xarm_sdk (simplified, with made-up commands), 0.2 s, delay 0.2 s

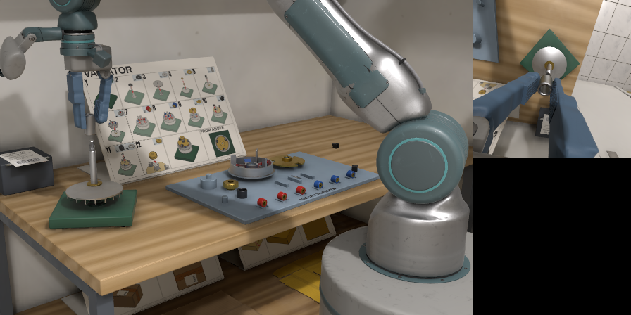R 636 253 199, 0 0 -100, 14 99 0, 23. Base. Camera -404 795 460, 71 -65 -28, -68 -74 1
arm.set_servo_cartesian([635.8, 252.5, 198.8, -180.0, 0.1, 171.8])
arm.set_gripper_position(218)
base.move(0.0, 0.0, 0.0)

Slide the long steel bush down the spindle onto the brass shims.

arm.set_servo_cartesian([629.2, 253.8, 177.7, -180.0, 0.1, 171.8])
arm.set_gripper_position(152)
